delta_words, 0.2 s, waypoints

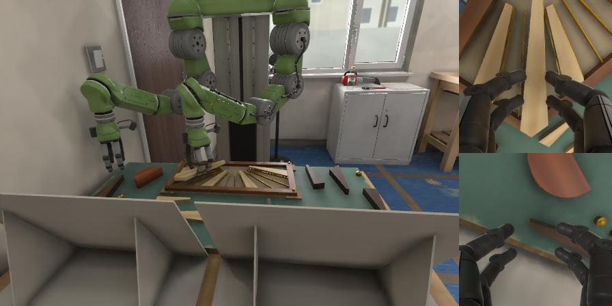R -408 378 797, 0 100 0, 33 0 -94, 51, tips 19 -34 146, 18 34 146, -18 34 147, -18 -34 147. L -116 399 774, 1 100 0, 55 -1 -83, 21, tips 18 18 146, 18 -19 146, -18 -22 147, -18 22 147. Base. Camera 472, -2 41 91, 100 4 0

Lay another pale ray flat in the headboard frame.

R right 1 close 1t500500500i500500500m500500500r500500500 L left 8 down 2 away 4 ccw 1 tipleft 1 close 15t500490496i500516494m500519493r500480493 B500500500
